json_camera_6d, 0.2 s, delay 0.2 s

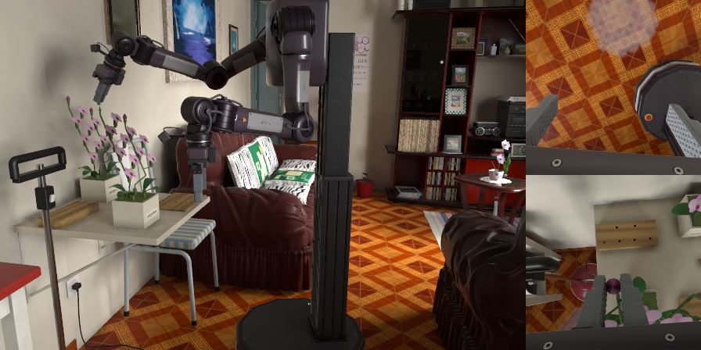R -565 -264 1434, -49 82 30, 21 -23 95, 13. L -163 41 1083, 0 97 23, -6 -23 97, 110. Base. Camera 542, 0 -97 -23
{"right": {"position": [-0.565, -0.264, 1.434], "rotation": [-0.845, -0.531, 0.063, 0.212, -0.225, 0.951], "gripper": 0.013}, "left": {"position": [-0.163, 0.041, 1.083], "rotation": [-0.998, 0.012, -0.061, -0.062, -0.232, 0.971], "gripper": 0.110}, "base": [0.000, 0.000, 0.000]}

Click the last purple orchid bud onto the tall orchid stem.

{"right": {"position": [-0.564, -0.265, 1.436], "rotation": [-0.845, -0.531, 0.064, 0.213, -0.224, 0.951], "gripper": 0.009}, "left": {"position": [-0.163, 0.041, 1.083], "rotation": [-0.998, 0.011, -0.061, -0.062, -0.232, 0.971], "gripper": 0.110}, "base": [0.000, 0.000, 0.000]}
